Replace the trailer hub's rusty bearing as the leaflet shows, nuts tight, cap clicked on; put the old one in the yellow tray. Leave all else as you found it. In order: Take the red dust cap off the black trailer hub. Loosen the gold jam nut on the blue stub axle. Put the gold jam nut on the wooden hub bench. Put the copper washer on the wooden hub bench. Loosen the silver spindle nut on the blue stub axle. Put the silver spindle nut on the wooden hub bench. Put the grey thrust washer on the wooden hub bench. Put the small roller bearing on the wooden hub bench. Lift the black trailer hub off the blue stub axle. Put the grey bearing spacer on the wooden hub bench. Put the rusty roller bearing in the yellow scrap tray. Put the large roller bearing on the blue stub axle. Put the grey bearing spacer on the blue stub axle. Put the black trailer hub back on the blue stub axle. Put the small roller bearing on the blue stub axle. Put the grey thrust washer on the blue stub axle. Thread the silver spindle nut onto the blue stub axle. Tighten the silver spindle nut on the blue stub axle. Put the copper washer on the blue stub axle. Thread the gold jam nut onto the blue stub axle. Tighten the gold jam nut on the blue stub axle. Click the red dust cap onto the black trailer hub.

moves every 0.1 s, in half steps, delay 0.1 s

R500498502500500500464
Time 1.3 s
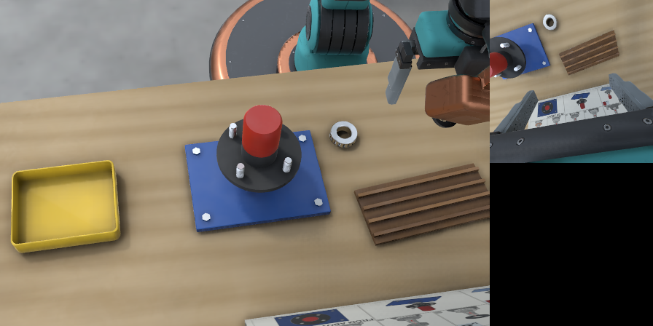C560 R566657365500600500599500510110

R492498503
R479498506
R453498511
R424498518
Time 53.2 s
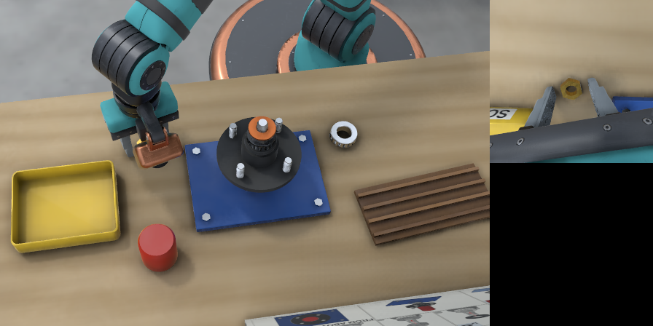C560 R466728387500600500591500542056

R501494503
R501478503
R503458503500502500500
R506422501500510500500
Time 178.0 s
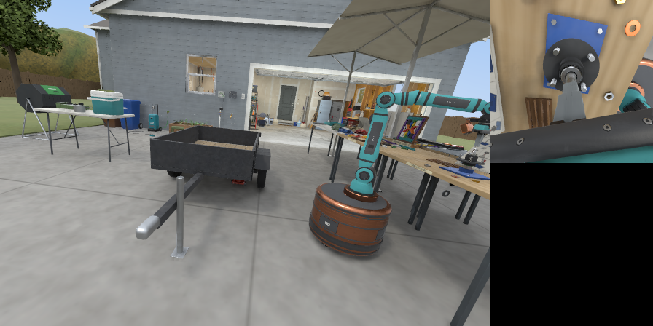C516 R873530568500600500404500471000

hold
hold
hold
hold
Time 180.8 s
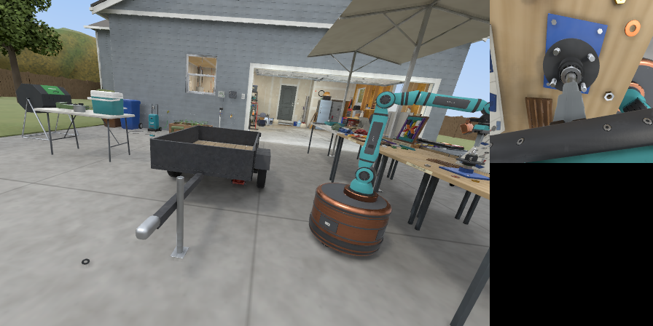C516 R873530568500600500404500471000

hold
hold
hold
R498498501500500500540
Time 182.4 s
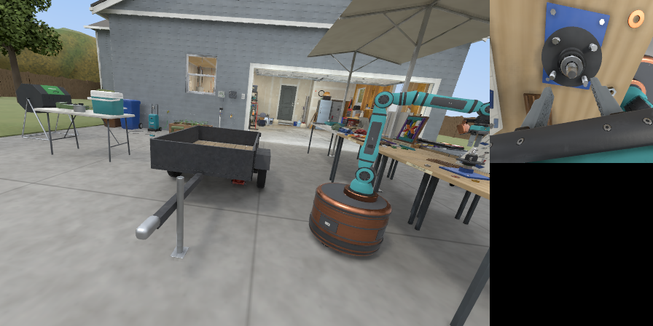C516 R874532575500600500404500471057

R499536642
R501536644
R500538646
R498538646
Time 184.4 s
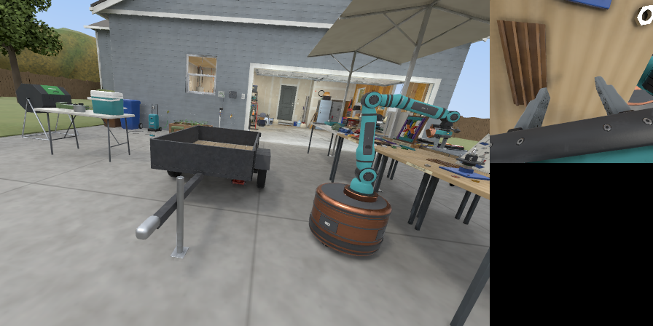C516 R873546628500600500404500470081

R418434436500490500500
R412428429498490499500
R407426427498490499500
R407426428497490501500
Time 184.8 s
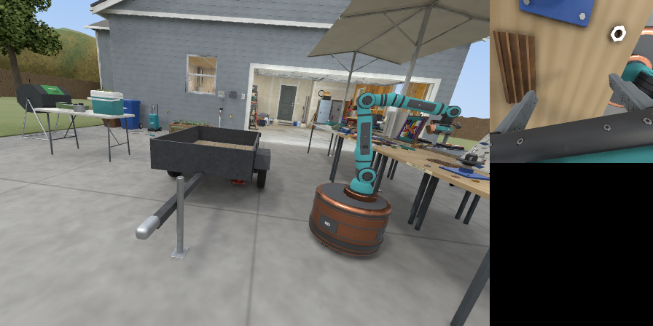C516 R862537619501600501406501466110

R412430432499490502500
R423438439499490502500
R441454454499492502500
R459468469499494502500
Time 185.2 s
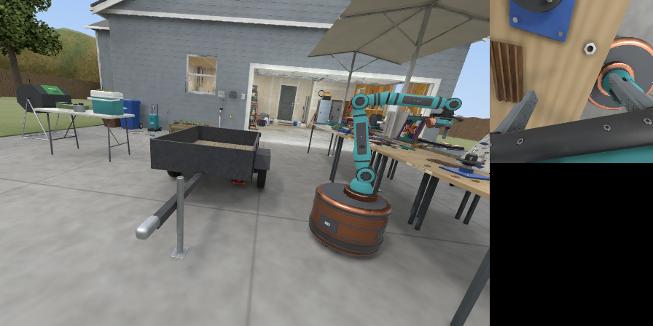C516 R848526608501600501408501461110

R475480482497496501500
hold
hold
hold
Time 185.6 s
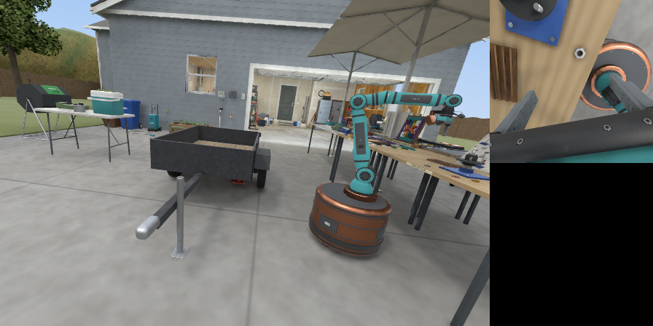C516 R843522604500600500409500458110

hold
hold
hold
R505500485500502500500
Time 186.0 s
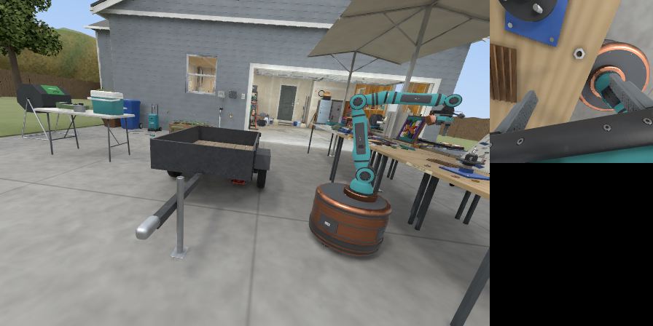C516 R843522604500600500409500458110

R514500465500504500500
R528504429500508500500
R541506400500510500500
R551508376500512500500
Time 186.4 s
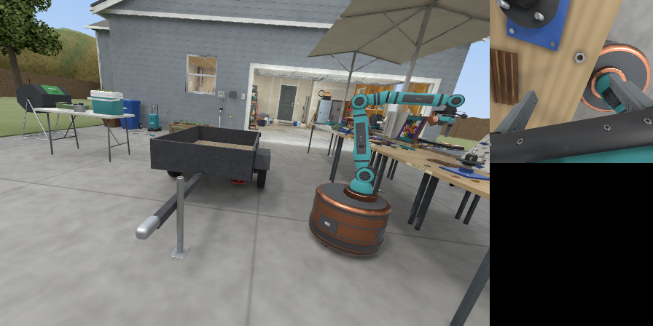C516 R845522599500600500409500459110

R556508365500512500500
R557508359500514500500
R557508359500514500500
R558508359498514499500
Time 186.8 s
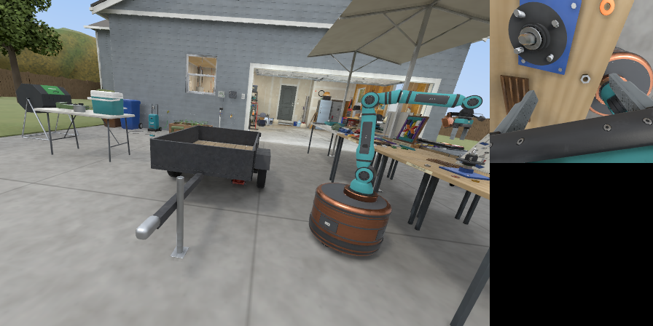C516 R854523579500600501406500465110

R559508360498514499500
R558508359498514499500
R557508361498514499500
R555508370498514499500
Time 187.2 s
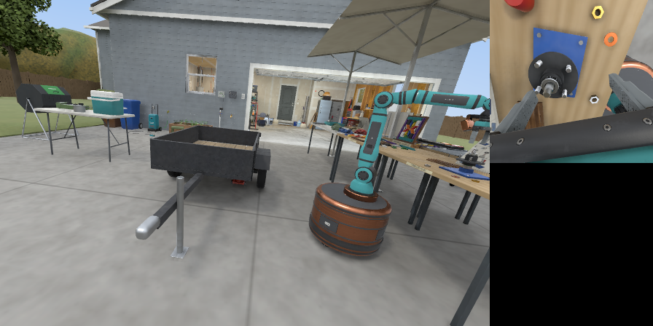C516 R863525556500600501404500473110

R549506383498512499500
R538504410498510500500
R526502438498510500500
R513498466
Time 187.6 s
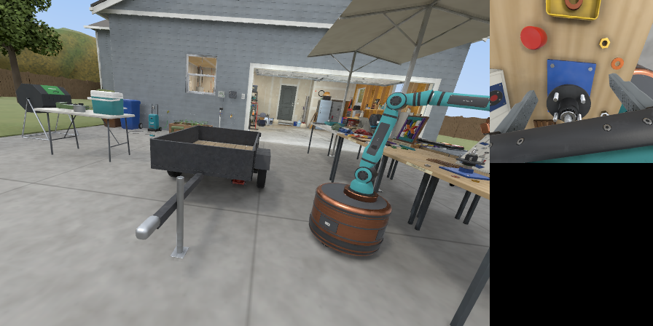C516 R872526537500600501402500480110

hold
hold
hold
hold
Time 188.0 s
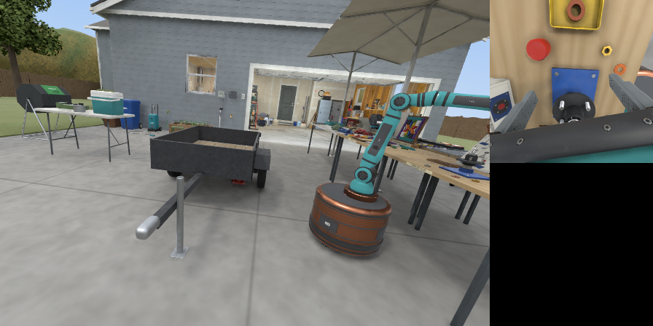C516 R874526532500600500402500483110

hold
R499498504
hold
R499496506
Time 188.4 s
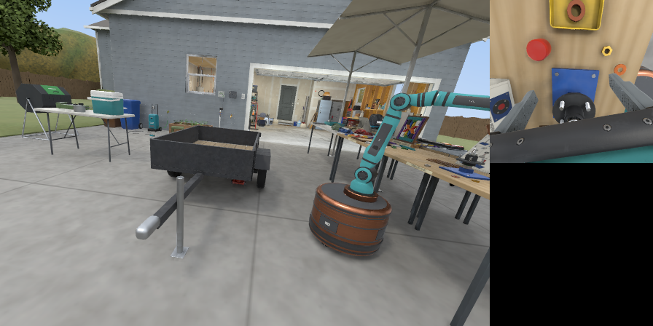C516 R874527532500600500402500483110

hold
hold
hold
hold
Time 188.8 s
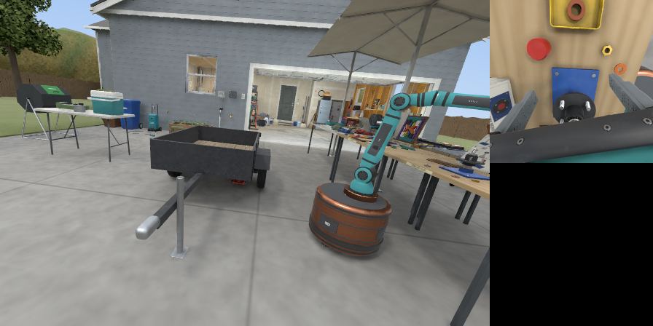C516 R874526532500600500402500483110

hold
R482498499500510500500
R460500497500520500500
R422502493500530500500
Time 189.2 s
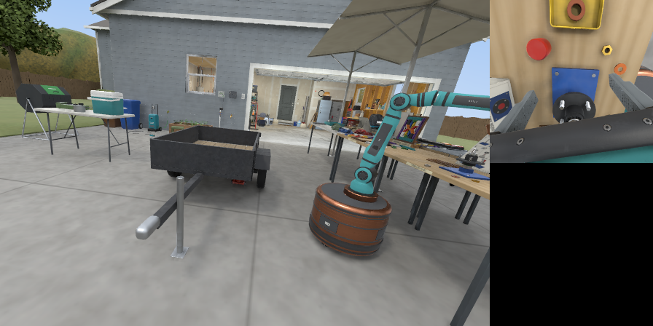C516 R873526532500600500401500484110

R388504489500536500500
R365504486500542500500
R353504484500546500500
R350506483500550500500
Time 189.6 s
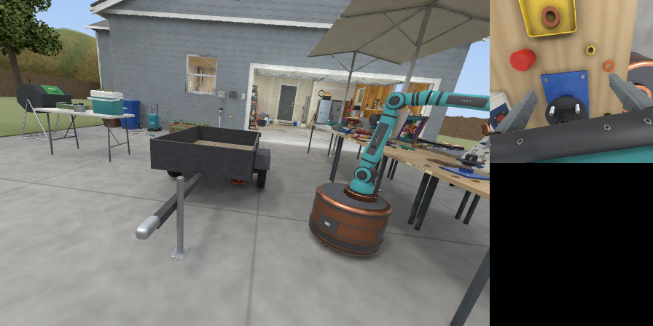C516 R859527531500600500400500502110

R348506482500552500500
R348506483498556502500
R347506484498558502500
R346506483499560503500
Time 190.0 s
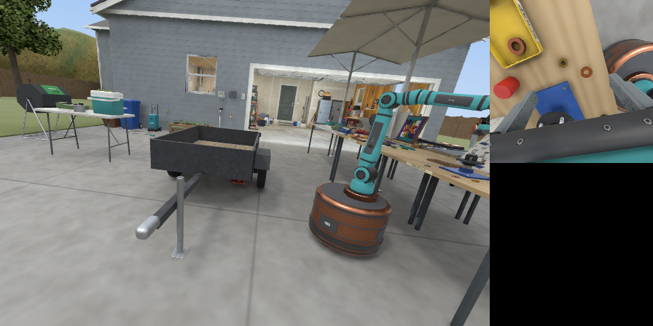C516 R835529527501600501404501530110

R346504482501562502500
R346504483501562502500
R347506484500562500500
R347506484498560501500
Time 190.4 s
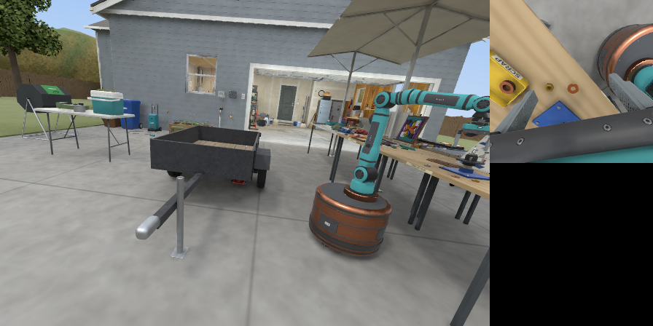C516 R811530524501600501420500559110

R347506483498560501500
R347504481500558503500
R346506480500558503500
R345508481501556503500
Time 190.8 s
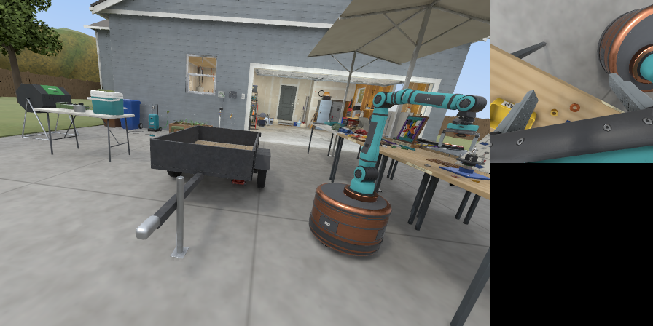C516 R787531521501600500443500582110

R346508483499552502500
R355506484499548502500
R370504486499544502500
R399502489499540502500
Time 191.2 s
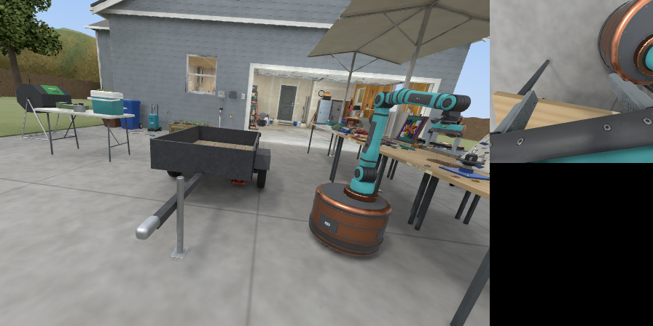C516 R763533518501600500470500595110

R428502492500534502500
R458500496500522502500
R480498499500512502500
hold
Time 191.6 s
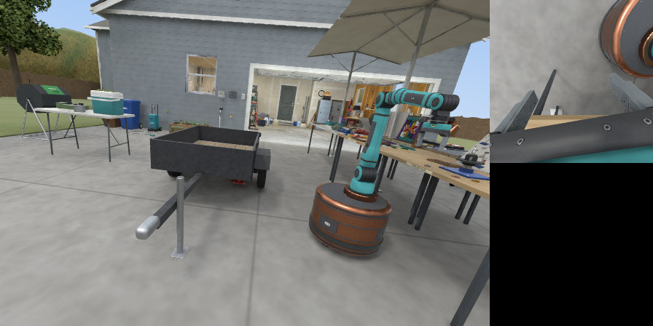C516 R750533517501600500489500599110

hold
hold
E502498
E515483
E541454
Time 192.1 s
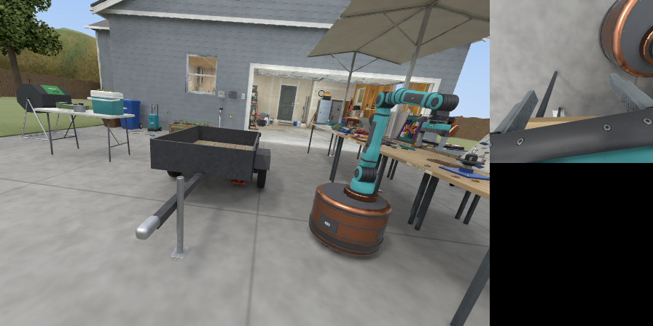C516 R749533516500600500491500600110

R498498502 E572419
E601387
E620366
E626359
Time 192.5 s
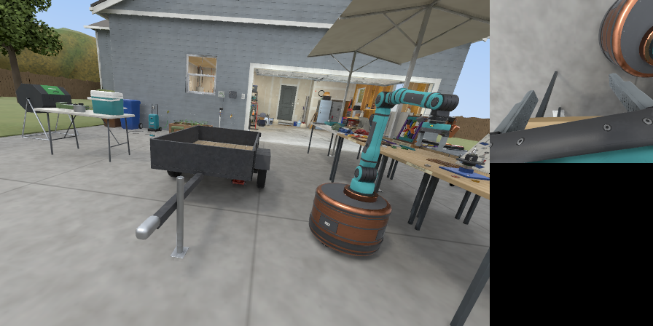C516 R749533516500600500491500600110

E618368
E597392
E565428
hold
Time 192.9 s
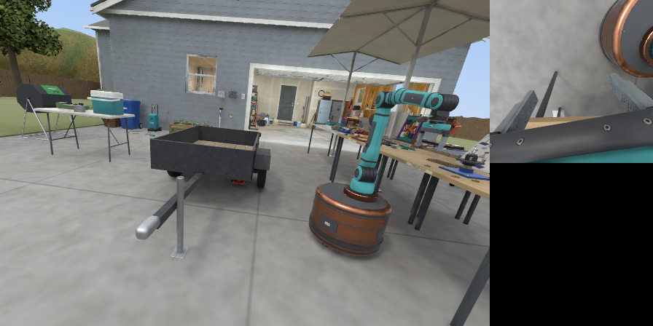C516 R749533516500600500491500600110

hold
hold
hold
hold
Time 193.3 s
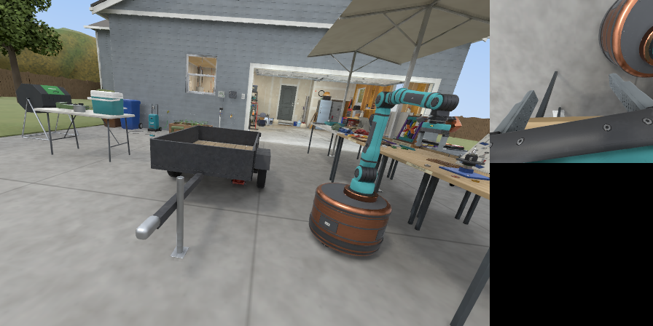C516 R749533516500600500491500600110

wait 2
E491500
E471499
E443498
E411497
E382497
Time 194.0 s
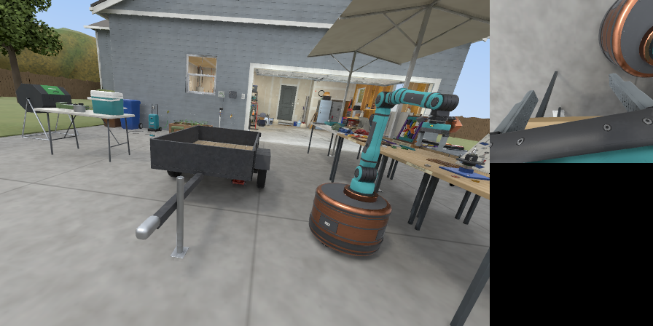C516 R749533516500600500491500600110

E358496
E341496
E331495
E330495
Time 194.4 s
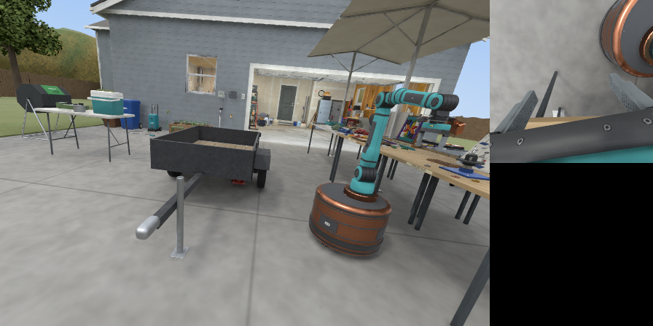C516 R749533516500600500491500600110

E338495
E354496
E377496
E406497
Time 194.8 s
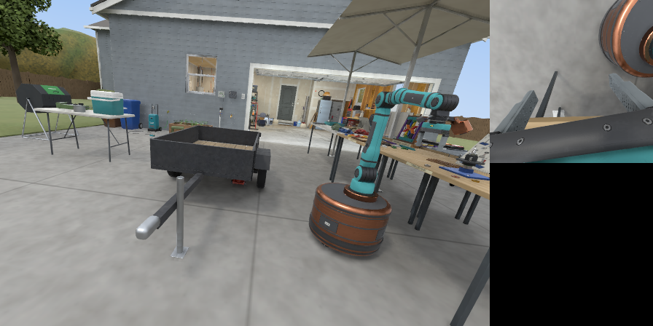C516 R749533516500600500491500600110

E440498
hold
hold
hold
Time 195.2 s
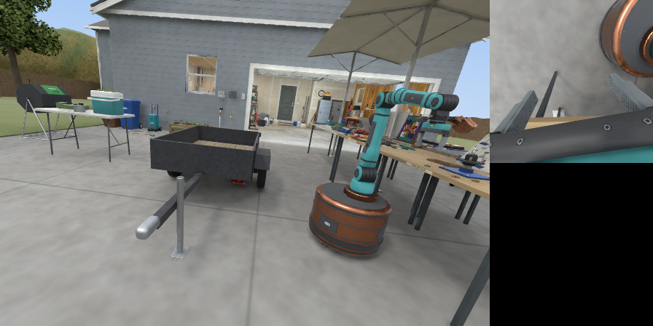C516 R749533516500600500491500600110

hold
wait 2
R513496511
R530492521
R563486541500502500500
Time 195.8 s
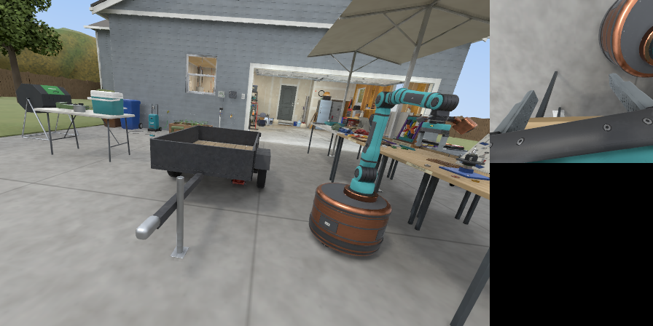C516 R749533516500600500491500600110

R589480558
R610478572
R620476576500502500500
R624476578
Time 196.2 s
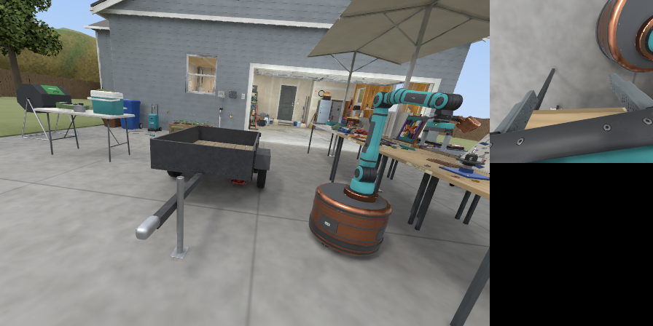C516 R761531524500600500492500600110

R626476581500502498500
R626474581500502498500
R626474580
R626476580500504498500
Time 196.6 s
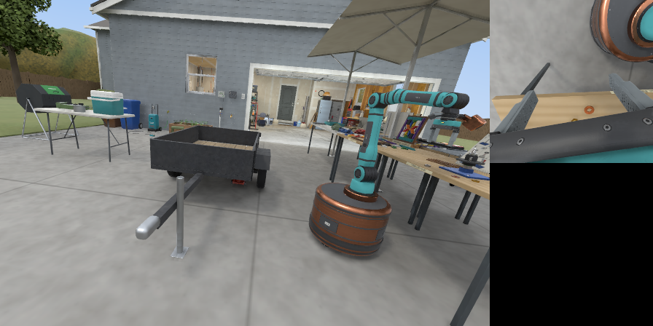C516 R781528536499600500493500600110

R626476582
R624476583500504498500
R623476584
R619476591
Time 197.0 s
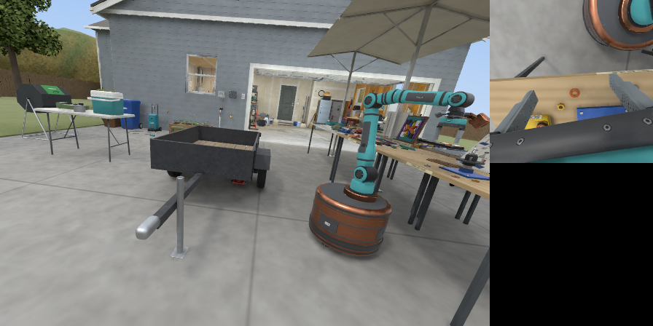C516 R802524549499600500495500600110

R612480601500504498500
R600484614
R588486623500504496500
R576490630
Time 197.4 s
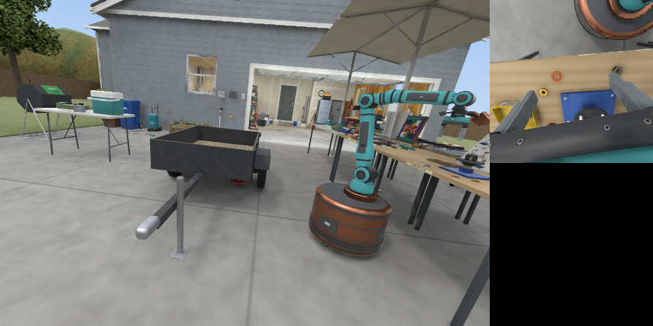C516 R820521564499600499497501600110

R571492633502504498500
R568494636502504498500
R568494638502504498500
R567494638502504498500
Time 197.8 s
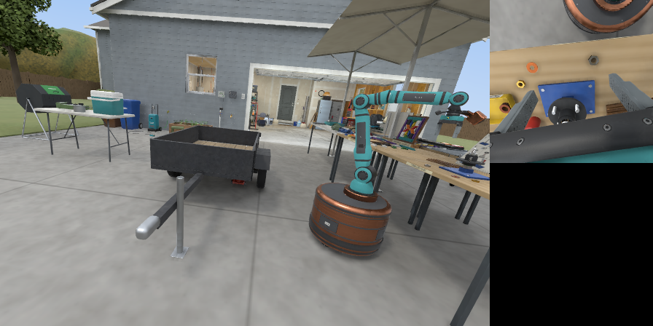C516 R832520584499600499499501600110

R566494637
R566494637502504498500
R565494636
R566494638502504498500
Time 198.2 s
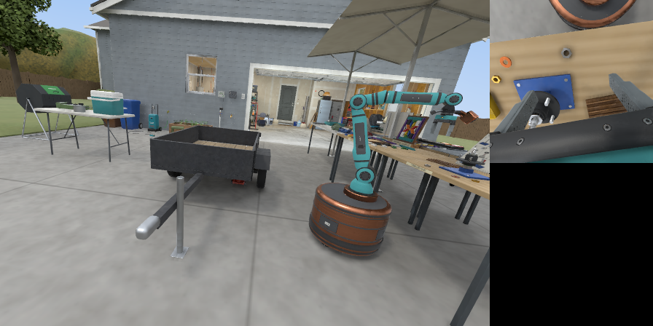C516 R843519606499600499501501600110

R563494638502504498500
R553494642502504498500
R542496645502504498500
R526500649502504498500
